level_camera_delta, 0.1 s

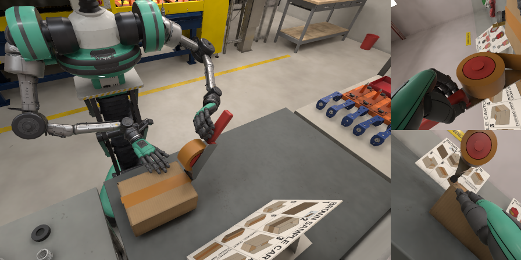R -122 754 523, 33 87 -37, 60 -50 -62, 30, tips 55 104 74, 27 144 97, 4 153 102, -18 145 97, -40 123 86. L 89 514 489, 38 24 -89, 80 39 45, 15, tips 22 -37 124, 21 -69 125, 4 -66 124, -12 -64 119, -28 -66 109. Base. Camera 796, 5 70 71, 100 -7 0

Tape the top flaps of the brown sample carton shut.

R496513501505500505485t500500500i500490509m502492508r501495506l502497503 L526516512487499521485t498475489i499513496m500509496r500505498l500499500 B500500500
